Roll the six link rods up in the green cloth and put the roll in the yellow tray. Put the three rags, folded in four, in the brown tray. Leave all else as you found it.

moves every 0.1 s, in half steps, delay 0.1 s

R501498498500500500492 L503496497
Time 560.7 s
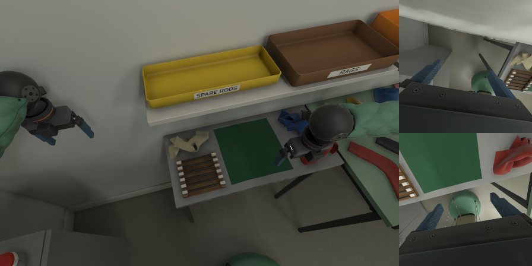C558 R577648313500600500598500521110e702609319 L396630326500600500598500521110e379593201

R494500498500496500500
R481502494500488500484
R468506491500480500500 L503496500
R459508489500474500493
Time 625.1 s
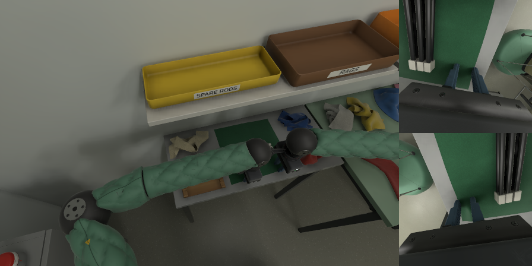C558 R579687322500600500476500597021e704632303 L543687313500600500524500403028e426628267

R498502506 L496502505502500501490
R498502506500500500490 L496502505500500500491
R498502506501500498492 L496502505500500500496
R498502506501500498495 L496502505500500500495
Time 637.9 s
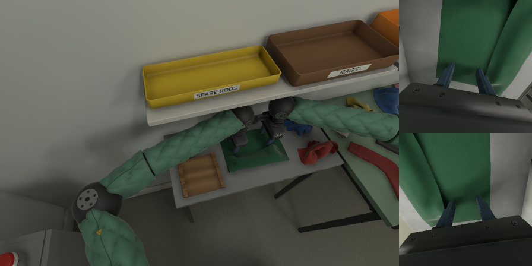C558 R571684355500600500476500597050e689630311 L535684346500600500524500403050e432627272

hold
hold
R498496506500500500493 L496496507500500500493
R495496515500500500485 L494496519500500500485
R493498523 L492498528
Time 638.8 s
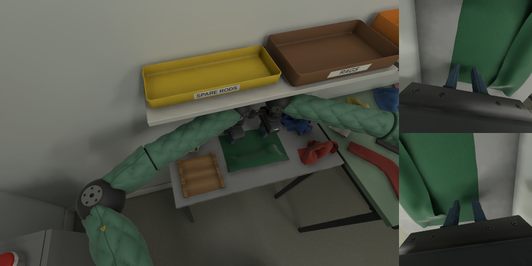C558 R569684363500600499476501597020e685631313 L532684355500600500524500403020e435626274

R494496516 L494498519
R496500510 L495498512
R497502503 L498502506
R499506502 L499506502
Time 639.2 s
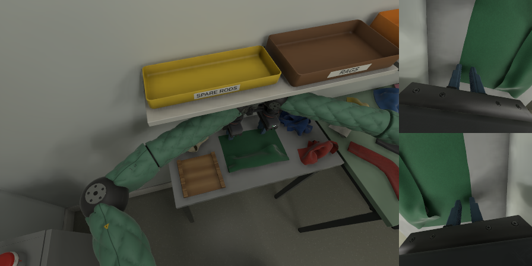C558 R569685366500600499476501597020e684631314 L531685359499600500524500403020e436627275

R499508502 L498510499
R499510502e488504505 L498510499
R498508499e488502505 L498508499
Re489510504
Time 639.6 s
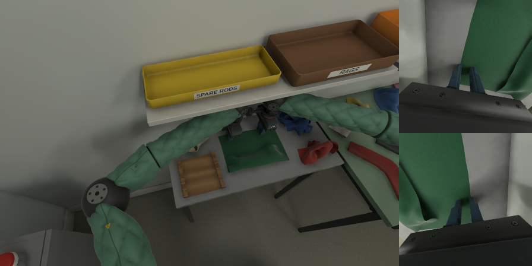C558 R568687366500600500476500597020e683631314 L531687359499600500524500403020e437628275

L498502499
hold
hold
hold
R498502499500500500500
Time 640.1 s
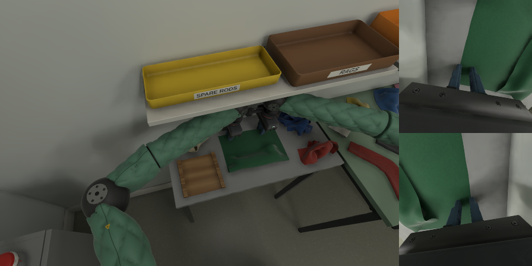C558 R568687366500600500476500597020e683631314 L531687359500600500524500403020e437628275

R498502499500500500494 L498502499500500500493
R500502497
R500502494500500500490 L498502496500500500490
L500502494
R499502492500500500497 L499502492500500500497
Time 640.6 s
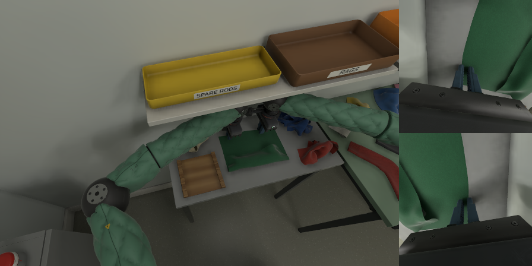C558 R568687366500600500476500597010e684631314 L531687359500600500524500403010e437628275

R501502490 L499502492
R501502490500500500495 L499502492500500500495
R502502491 L501502490
R502502491 L501502490
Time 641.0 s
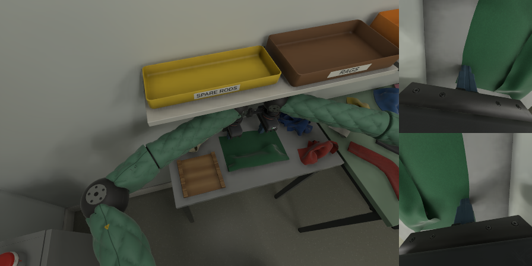C558 R569687365500600500476499597000e684631313 L532687358500600500524501403000e436628275

R501502493
hold
R498502496 L498502496
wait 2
R498498496 L498498496
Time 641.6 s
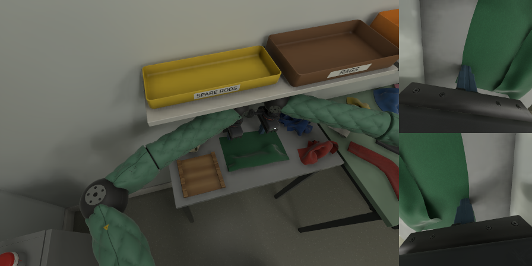C558 R569687364500600500476500597000e685631313 L532687357500600500524501403000e436628275

R500496494 L498494496
R500492494 L500492497
R500490494500500500511 L500490497500500500511
R500490494 L500490494
R500492494500500500521 L498492493500500500519
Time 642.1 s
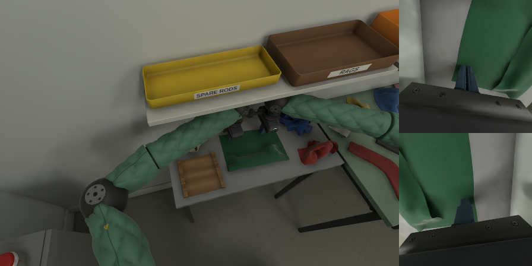C558 R569686364499600500476500597004e685631313 L532685357499600500524500403011e436627275

R500494494 L501496493
R499496492500500500511 L501498493500500500511
L501498493
R500498494 L501496493
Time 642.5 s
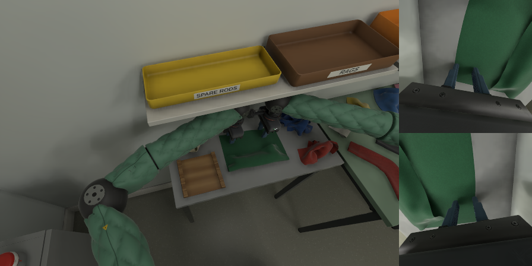C558 R569685363499600500476500597032e686631313 L532685356499600500524500403032e435627274

L500496494
hold
R500496497
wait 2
R497500500 L499500502
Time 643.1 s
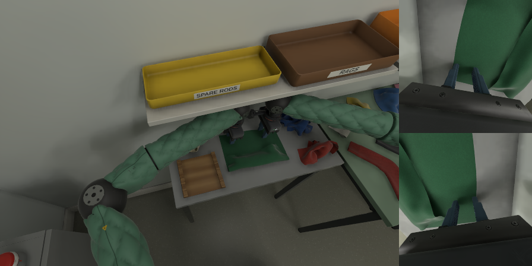C558 R569685362499600500476500597032e686631313 L532685355499600500524500403032e435627274

R497502503 L499502504
R497504503 L496504507
R497504503 L496504507
R497504503 L496504507
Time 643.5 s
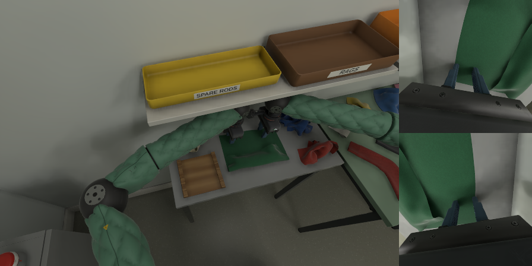C558 R569686363499600500476500597032e686632313 L532686356499600500524500403032e436628275

L496504505
R498502499
L497502500
hold
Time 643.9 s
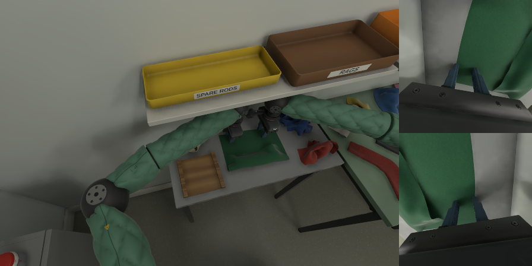C558 R569687364499600500476500597032e685632313 L532687358500600500524500403032e436628275

R498502499 L498502499
R498502499498500499490 L498502499500500500492
R498502499500500500490 L500502497
R498502496500500500490 L500502494500500500490
R501502493500500500497 L499502492
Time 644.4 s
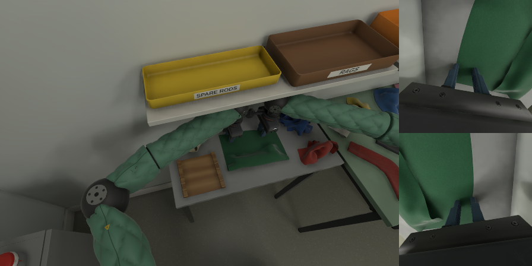C558 R569687364500600500476500597022e685632313 L532687358500600500524500403032e436628275

R501502490500500500490 L499502492500500500490
R502502489 L501502490500500500490
R502502489498500499495 L501502490500500500496
R501502490 L501502490
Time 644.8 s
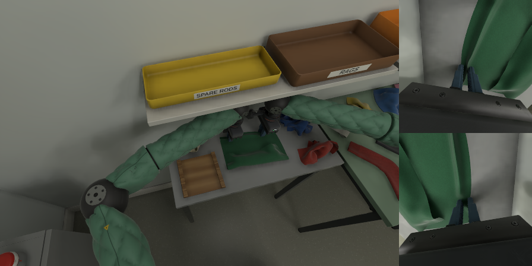C558 R569687363499600500476499597012e686632313 L532687357500600500524501403012e436628275

R501502490500500500495 L499502492500500500495
R501502490500500500500 L499502489
R502502491
R501502493 L499502492
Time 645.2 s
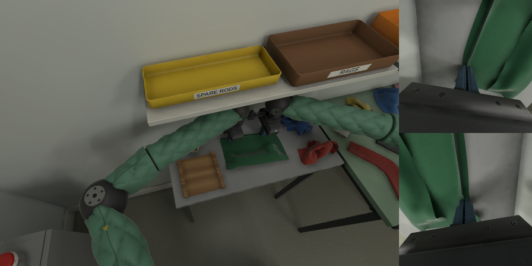C558 R569687361500600500476499597002e686632312 L532687355500600501524501403002e435628274

hold
hold
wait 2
R500498494500500500500e496502502 L498498496
R501496493503500500500e496500502 L500494494502500501500
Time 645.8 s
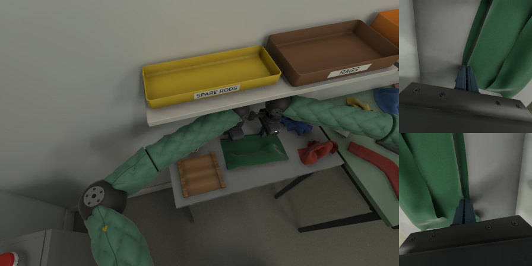C558 R570687361500600500476500597002e687632312 L533687355500600501524501403002e435628274

R502490491504500501500e500500500 L499490492504500501500
R502484491504500501500e500500500 L501486490504500501500
R502482491504500501500e500500500 L500482487504500501500
R502482489506500500500e500500500 L500482487506500502500
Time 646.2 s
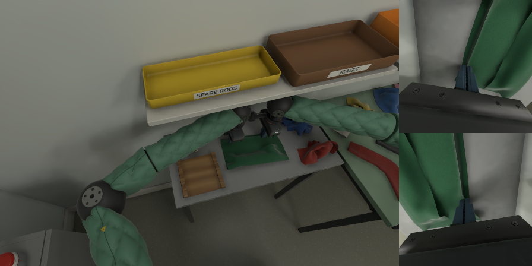C558 R570685360499600502476497597002e688631312 L533685354499600503524503403002e434628273

R502482486507500501500e500498500 L502482486509500502500
R502480486509500502500 L503480484509500502500e496490499
R503478481511500502500 L503476479511500502500
R504476480513500503500 L504474477511500502500
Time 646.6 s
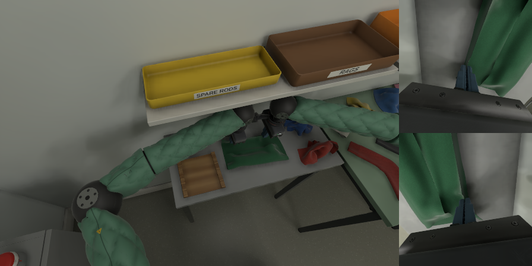C558 R571682357497600508476491597002e691629310 L534682351498600509523509403002e432624272

R505476476513500503500 L505476473511500502500
R504480474511500502500 L505478473511500502500
R504480474511500502500 L505480470510500504500
R505482473509500502500 L505482470509500502500
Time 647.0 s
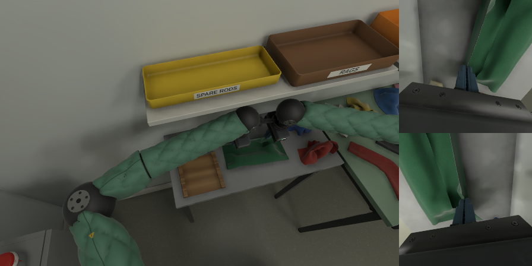C558 R572678353496599516477483596002e695628308 L535678346496599516523517404002e430622270

R507484474506500502500 L505484470506500502500
R505486473504500501500 L505486470504500501500
R506488471 L506488468
R506488471503500500500 L506488468503500500500
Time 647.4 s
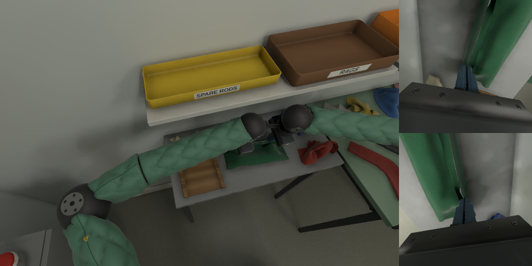C558 R573675347494597522477478595002e699627306 L536674339495598521523522405002e427620268

R506488471e505494497 L506490468e497492497
R505490470503500500500 L506490468502500501500e500496500
R505492470 L506492468502500501500
R506494471 L505494470
